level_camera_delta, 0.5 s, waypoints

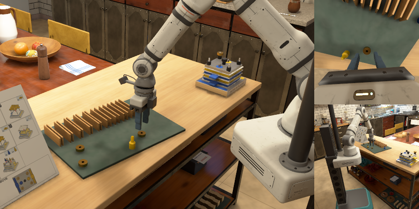R -16 707 1160, -1 100 0, 45 0 90, 43. Base. Camera 775, 3 48 88, 100 -5 0

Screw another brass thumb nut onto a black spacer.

R500543501500496500500
